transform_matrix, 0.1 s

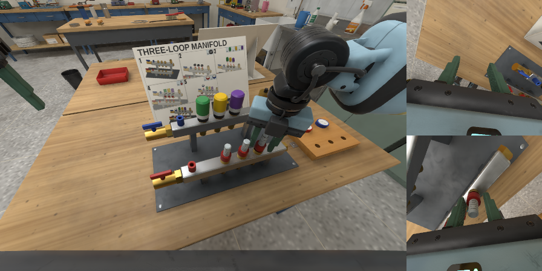R 429 -155 122, 0 1 -100, -38 -93 -1, 36. L 397 329 263, 0 0 -100, 57 -82 0, 56. Base. Head 0 49. Camera 209 0 406, 66 0 -75, 0 -100 0
right matrix: 0.926 -0.378 -0.004 0.429 -0.378 -0.926 0.013 -0.155 -0.008 -0.011 -1.000 0.122; gripper: 0.036
left matrix: 0.823 0.568 -0.001 0.397 0.568 -0.823 0.003 0.329 0.001 -0.003 -1.000 0.263; gripper: 0.056
base: 0.000 0.000 0.000
head: -0.001 0.850

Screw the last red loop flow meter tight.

right matrix: 1.000 0.031 0.000 0.429 0.031 -0.999 0.012 -0.155 0.000 -0.012 -1.000 0.121
left matrix: 0.823 0.568 -0.002 0.397 0.568 -0.823 0.003 0.329 0.000 -0.004 -1.000 0.262
